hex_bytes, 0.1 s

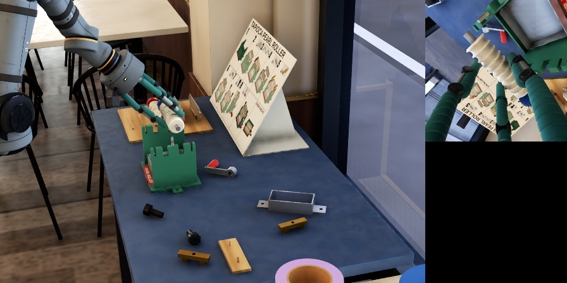R -130 706 1654, 66 73 18, -70 68 -19, 55. Base. Camera 880, -2 43 90, 100 4 0

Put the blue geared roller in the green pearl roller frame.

813811812810804805A23800800800
